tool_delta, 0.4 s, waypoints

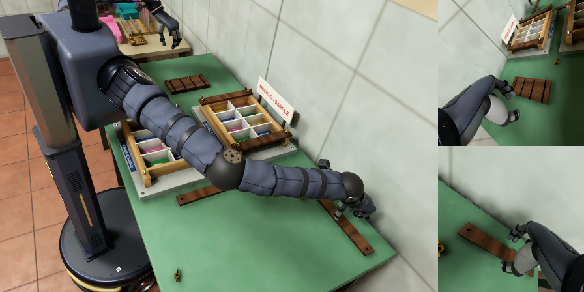R 455 757 544, 0 100 0, 90 0 44, 50, tips 14 14 124, 24 79 125, 6 79 125, -10 40 66, -21 39 60. L -169 628 1314, 0 100 1, -95 0 31, 30, tips 15 -24 124, 24 -70 125, 6 -69 125, -10 -40 66, -22 -39 60. Base. Camera 801, 6 68 73, 100 -9 0

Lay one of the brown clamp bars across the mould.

R500500531500500500501t500500500i500500500m500501500r500500500l499500499 L500500500500500500499t500500500i500500500m500500500l500500500 B500500500
